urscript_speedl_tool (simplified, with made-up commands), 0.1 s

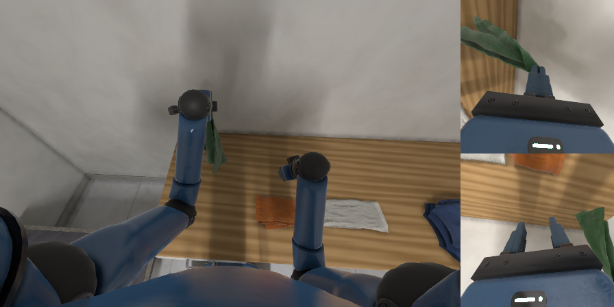R 219 610 350, 3 90 44, -97 14 -22, 48. L -83 459 541, 3 66 75, 3 -75 66, 3. Base. Head 3 54. Camera 1757, 0 81 58, 100 0 0

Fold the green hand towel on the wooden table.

right: speedl(in_tool([0.000, 0.000, 0.000, 0.00, 0.00, 0.00]), a=5)
right: rq_move(125)
left: speedl(in_tool([0.000, 0.000, 0.000, 0.00, 0.00, 0.00]), a=5)
left: rq_move(252)
set_base([0.000, 0.000, 0.00])
set_head([0.00, 0.00])
